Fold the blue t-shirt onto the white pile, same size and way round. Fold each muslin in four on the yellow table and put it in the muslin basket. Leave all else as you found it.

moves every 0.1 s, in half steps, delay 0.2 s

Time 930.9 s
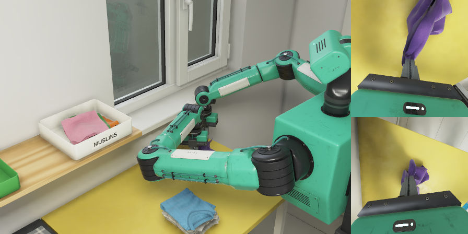C529 R533763664508600496595491469002e614672662 L518762625506600497599493485002e484704539

R489528512497508492500 L480528516498486497500
R489526512497508492500 L481528515498488497500
R492526510499506491500 L484526511498490497500
R491524508499504491500 L485522513498490497500
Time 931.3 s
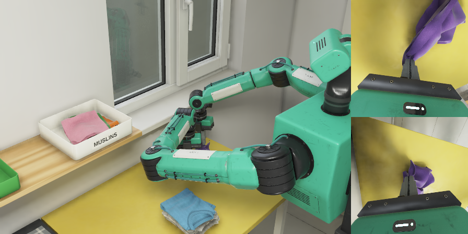C529 R530770667514599493591484463002e608679659 L514769629510599495599489496002e487707542

R491522508498504494500 L486520512496490498500
R493520507498504494500 L488518508496492498500
R496516508499504496500 L491516508499494498500
R498512504499504496500 L492512506499494498500
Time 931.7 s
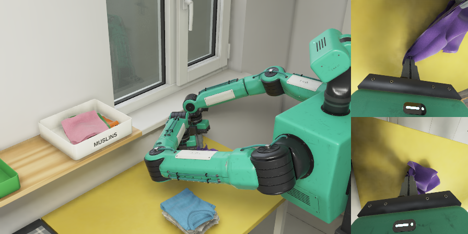C529 R528776669520597490589478460002e601686654 L510775632514599493599487504002e490709544

L497506502
R501504502
R499504503
hold
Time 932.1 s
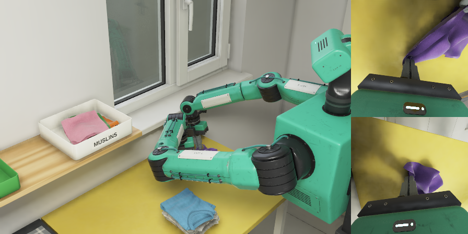C529 R527778670523597489587475458002e597690650 L509777634515598492599485508002e492710546

hold
hold
hold
L497502502
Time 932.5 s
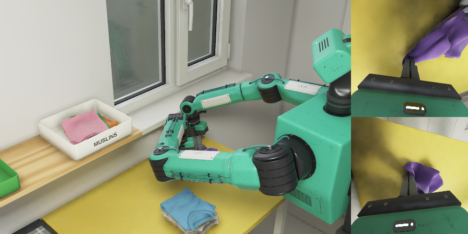C529 R527778670523597489587475458002e596691649 L509777634515599492599485508002e492710547

L495504503
hold
L497502502
hold
hold
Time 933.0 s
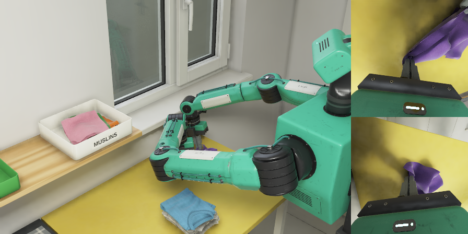C529 R527778670523597489587475458002e596691649 L508778634515599492599485508002e492711547

hold
R504504502502500503500 L502502499501500502500
R509504499505500507500 L505502497502500503500
R514500493504500509500 L512498492503500505500
R520494486505500511500 L520492486505500507500
R523494487506500513500e535478527 L519494485504500509500
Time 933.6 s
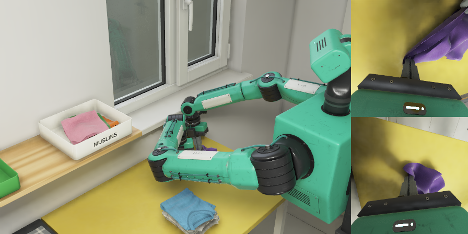C529 R527780671521597490588477458002e599689652 L508779634514599493599486508002e492711546

R518498488506500513500 L515498490503500508500
R513502491505500511500 L513500494503500505500
R510502493504500509500 L508500494503500505500
R507500495 L504498495
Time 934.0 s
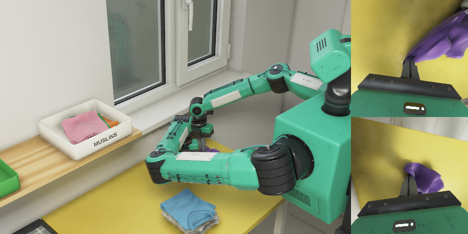C529 R531779668512599495589487457002e608683659 L511778632508600496599492507002e490711544

hold
hold
hold
L502498499
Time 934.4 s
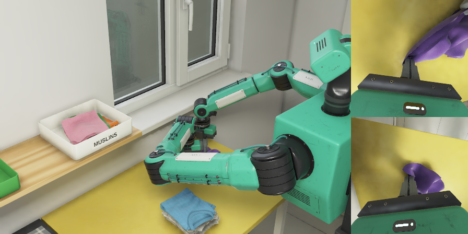C529 R532779668508600496590491457002e611682661 L513778631506600497600494507002e489711543

hold
L505496497e502494506
L507496495
hold
hold
